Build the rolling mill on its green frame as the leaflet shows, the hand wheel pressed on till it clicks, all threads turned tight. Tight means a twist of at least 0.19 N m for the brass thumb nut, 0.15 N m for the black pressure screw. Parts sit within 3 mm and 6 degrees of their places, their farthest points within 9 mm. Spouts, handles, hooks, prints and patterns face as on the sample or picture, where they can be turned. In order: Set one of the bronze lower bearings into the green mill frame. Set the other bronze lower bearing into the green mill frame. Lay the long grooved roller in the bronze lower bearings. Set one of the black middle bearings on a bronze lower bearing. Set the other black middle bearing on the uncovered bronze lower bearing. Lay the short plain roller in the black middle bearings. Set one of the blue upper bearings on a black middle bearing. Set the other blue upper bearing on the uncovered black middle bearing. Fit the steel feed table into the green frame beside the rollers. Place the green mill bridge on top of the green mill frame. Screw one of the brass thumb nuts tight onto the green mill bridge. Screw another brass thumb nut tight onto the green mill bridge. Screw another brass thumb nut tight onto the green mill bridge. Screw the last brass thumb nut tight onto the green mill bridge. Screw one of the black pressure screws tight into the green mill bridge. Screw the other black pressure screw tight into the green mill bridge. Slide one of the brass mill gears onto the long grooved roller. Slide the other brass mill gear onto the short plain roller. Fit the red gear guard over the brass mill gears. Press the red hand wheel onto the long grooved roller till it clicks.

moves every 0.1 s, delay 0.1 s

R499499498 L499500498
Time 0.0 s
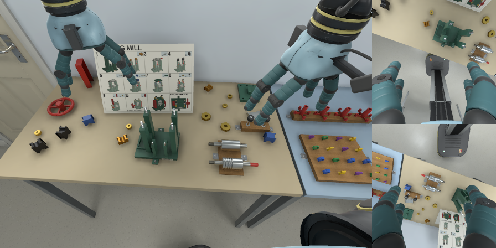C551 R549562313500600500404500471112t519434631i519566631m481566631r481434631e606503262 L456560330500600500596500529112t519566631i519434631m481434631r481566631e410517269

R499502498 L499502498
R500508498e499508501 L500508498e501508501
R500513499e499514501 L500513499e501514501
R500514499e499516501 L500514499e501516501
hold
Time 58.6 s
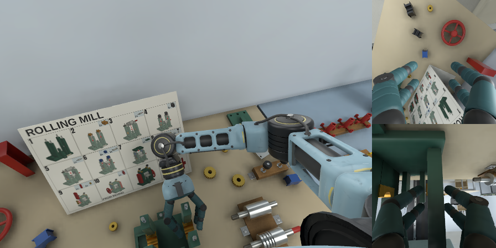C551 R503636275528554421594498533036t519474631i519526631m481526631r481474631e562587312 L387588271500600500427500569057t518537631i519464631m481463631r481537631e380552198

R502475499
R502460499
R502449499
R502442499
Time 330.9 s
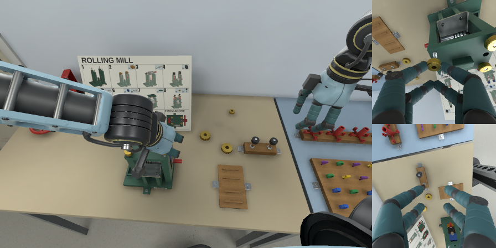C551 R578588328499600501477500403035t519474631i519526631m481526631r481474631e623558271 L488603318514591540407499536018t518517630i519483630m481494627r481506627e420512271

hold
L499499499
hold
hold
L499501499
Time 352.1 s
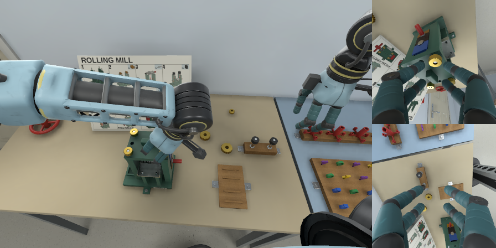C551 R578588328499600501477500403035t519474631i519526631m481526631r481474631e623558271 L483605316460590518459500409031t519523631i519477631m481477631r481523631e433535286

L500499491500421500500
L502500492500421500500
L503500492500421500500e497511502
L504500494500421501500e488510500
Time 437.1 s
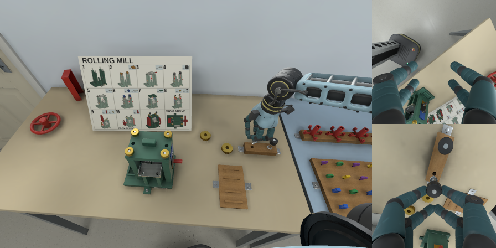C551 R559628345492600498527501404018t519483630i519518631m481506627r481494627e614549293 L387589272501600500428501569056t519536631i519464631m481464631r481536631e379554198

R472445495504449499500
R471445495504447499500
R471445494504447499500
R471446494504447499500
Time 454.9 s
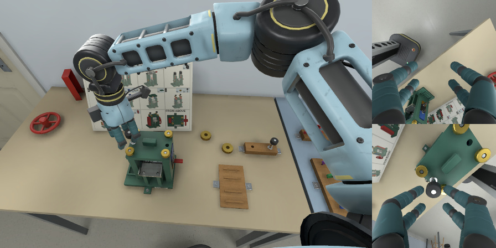C551 R460600321494600493572500430033t518475631i519524632m481524631r481476631e538530316 L387589272501600500428501569056t519536631i519464631m481464631r481536631e380554198

R512500496500421501500
R513500498500422501500
R513500500500422500500
R512499502500422500500e499506501
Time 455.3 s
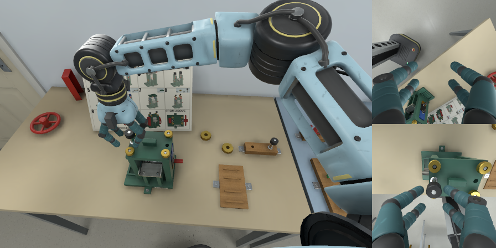C551 R463600320500600491600500509033t518475631i519524632m481524631r481476631e539534318 L387589272501600500428501569056t519536631i519464631m481464631r481536631e380554198

R511499505500421500500e498503500
R510499507500421500500
R508500508500421500500
R506500509500421501500
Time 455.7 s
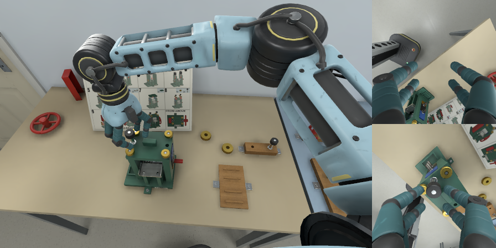C551 R466600322507600495558500581033t518475631i519524632m481524631r481476631e539536318 L387589272501600500428501569056t519536631i519464631m481464631r481536631e380554198

R504500510500421500500
R502499511500422500500
R499499511501422500500
R497499510500422500500
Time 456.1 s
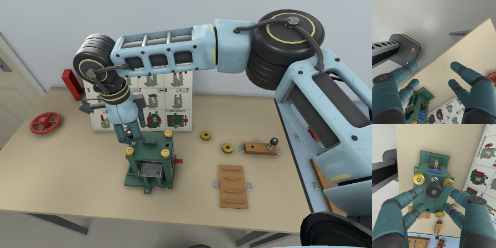C551 R467600326508600502476501597033t518475631i519524632m481524631r481476631e539538319 L387589272501600500428501569056t519536631i519464631m481464631r481536631e380554198

R494500508500421500500
R493500506500425500500t500506500i500493499m500494500r500506500
R495499504501445501500t500506499i500493498m500495499r500505499
R498499502500468501500t500516495i500476491m500477492r500523492
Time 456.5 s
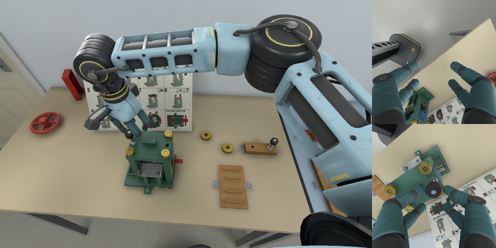C551 R465601328504600507412500547027t518478631i519522631m481522631r481478631e539540319 L387589272501600500428501569056t519536631i519464631m481464631r481536631e380554198

Rt500505500i500495500m500496500r500504500
R501500499t500498501i500502501m500498502r500502502
R501499499500499500500m500502504r500498504
R501500499t500514494i500478490m500483492r500517492
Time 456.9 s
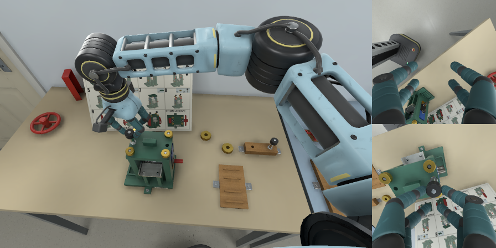C551 R464600329502600508405500530023t518480631i519519631m481514630r481486630e540540319 L387589272501600500428501569056t519536631i519464631m481464631r481536631e380554198

Rt500528485i500460475m500464475r500536475
Rt500536477i500452460m500458461r500542461
Rt500534479i500453462m500464467r500536467
hold
Rr500535468
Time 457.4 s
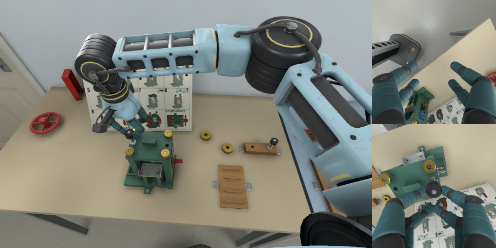C551 R464601329502600508405500530017t518483629i519516630m481505627r481495627e539540319 L387589272501600500428501569056t519536631i519464631m481464631r481536631e380554198

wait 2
R505499497500524500500e498496499
R507499495500548500500e498493498
R509499493500567500500
R509499491500574500500
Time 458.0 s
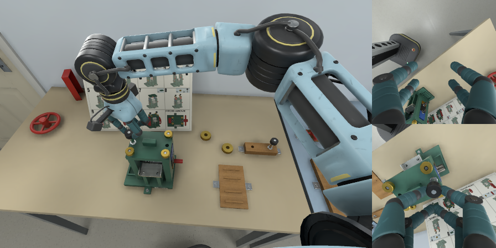C551 R465601328504600507417500556017t518483629i519516630m481505627r481495627e539539319 L387589271501600500428501569056t519536631i519464631m481464631r481536631e380554198

R507499489500577500500
R505499488499578499500
R502499488499579499500
R500499488499579500500
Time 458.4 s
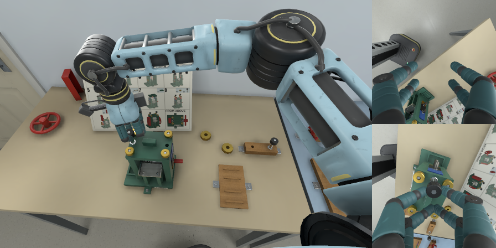C551 R467601325508600501486500599017t518483629i519517630m481505627r481495627e539538319 L387589271501600500428501569056t519536631i519464631m481464631r481536631e380554198

R497499488500579500500
R495499489500579500500e498493498
R493499491500579500500
R491499493499579500500
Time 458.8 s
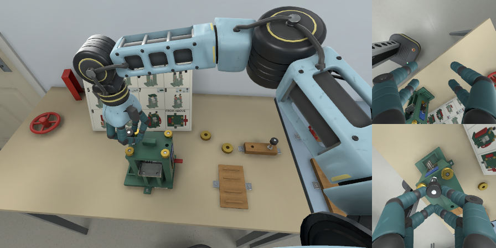C551 R466601321506600494566500575017t518483629i519517630m481505627r481495627e539537318 L387589272501600500428501569056t519536631i519464631m481464631r481536631e380554198

R490499495499579500500
R489499497500579500500
R489499500500579500500t501533480i500453461
R490499502500578500500
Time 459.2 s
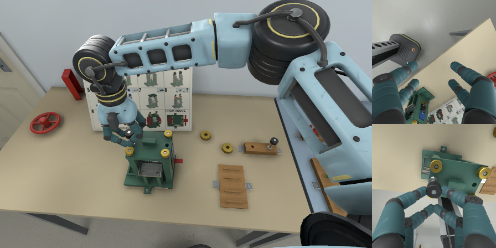C551 R462601320500600491600500498017t518483629i519517630m481505627r481495627e538535318 L387588272501600500428501569056t519536631i519464631m481464631r481536631e380554198

R491499505500578501500e498487496
R492499507500579501500
R494499509500579500500
R496499510500579500500
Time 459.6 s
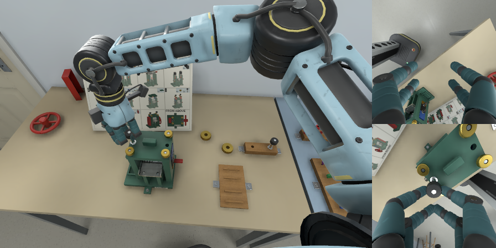C551 R459601322493600494564500423017t519483629i519517630m481505627r481495627e538531317 L387589272501600500428501569056t519536631i519464631m481464631r481536631e380554198

R499499511500579500500
R501499511500578500500
R504499511500578500500
R506499510500579500500e491481488
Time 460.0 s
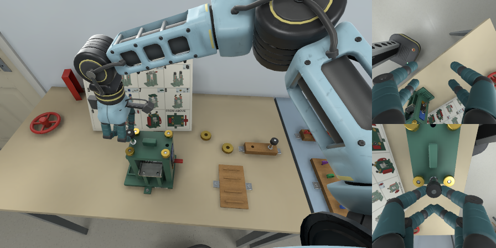C551 R458601325491600501483499401017t519483629i519517630m481505627r481495627e537526314 L387589272501600500428501569056t519536631i519464631m481464631r481536631e380554198

R509499509500579500500
R510499506500575500500t500526487i500460474m500471478r500529478
R508499504500555500500t500509497i500485494m500489494r500511494
Rt500499500i500501500m500501500r500499500
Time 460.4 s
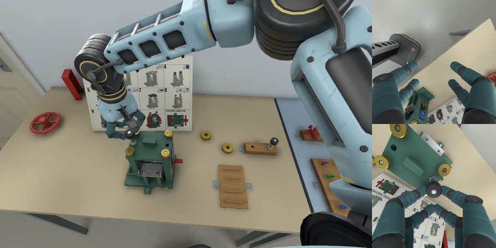C551 R460601328495600507416499446017t519483630i519517630m481505627r481495627e535520311 L387589272501600500428501569056t519536631i519464631m481464631r481536631e380554198

Rt500497500i500503500m500503500r500497500
R502499499500505500500t500496500i500505500m500504500r500496500
Rt500493500i500507500m500512502r500488502
Rt500493501m500514503r500486503
